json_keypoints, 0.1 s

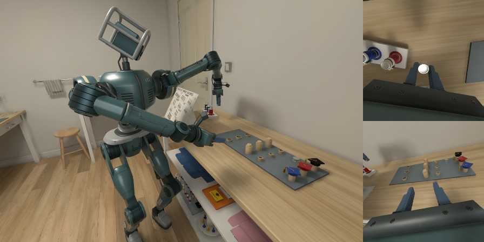R 505 146 163, 17 91 -39, 98 -19 -2, 48. L 137 675 150, 5 5 -100, 77 -63 1, 26. Base. Camera 881 -393 484, -70 62 -34, 68 73 -5
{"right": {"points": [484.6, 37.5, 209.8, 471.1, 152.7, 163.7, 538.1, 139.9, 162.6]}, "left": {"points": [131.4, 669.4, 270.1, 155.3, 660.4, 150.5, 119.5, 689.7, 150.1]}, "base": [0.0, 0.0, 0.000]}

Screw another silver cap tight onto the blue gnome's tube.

{"right": {"points": [484.4, 37.6, 210.0, 470.9, 152.7, 163.9, 537.9, 139.9, 162.8]}, "left": {"points": [67.9, 692.1, 271.9, 93.6, 694.4, 153.3, 65.6, 717.4, 153.2]}, "base": [0.1, 0.0, 0.000]}
